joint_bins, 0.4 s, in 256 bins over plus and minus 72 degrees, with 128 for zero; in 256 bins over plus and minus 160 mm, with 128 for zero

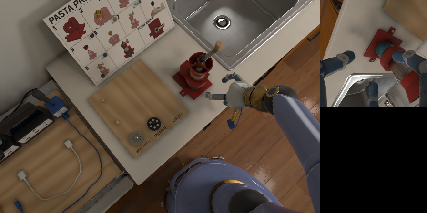R joints 10 -9 -34 138 36 33 -78, 372 -181 1026, 53 4 -85, 85 8 53, 69, tips 0 -42 147, 37 22 147, -37 21 147. Torso joints 524. Base. Camera 258 127 1759, 26 -15 -96, -59 -81 -3

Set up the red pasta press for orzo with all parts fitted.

done
